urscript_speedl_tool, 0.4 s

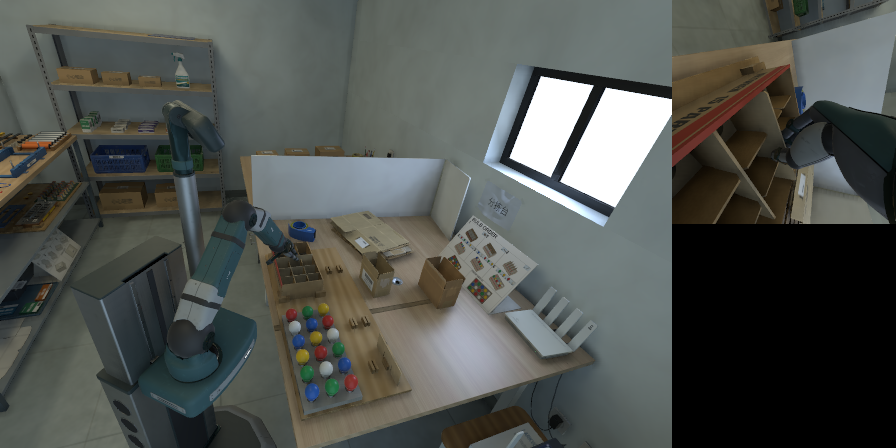R -97 914 1212, 54 82 21, -33 -3 94, 0, tips 15 40 125, 24 53 125, 7 53 125. Base. Camera 1761, 5 51 86, 100 -10 0

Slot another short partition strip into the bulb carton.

speedl(in_tool([0.002, -0.001, 0.003, 0.00, 0.00, 0.00]), a=5)
rq_move(255)
set_thumb([-0.003, 0.000, -0.003])
set_index([0.000, 0.000, 0.000])
set_middle([0.000, 0.000, 0.000])
set_base([0.000, 0.000, 0.000])
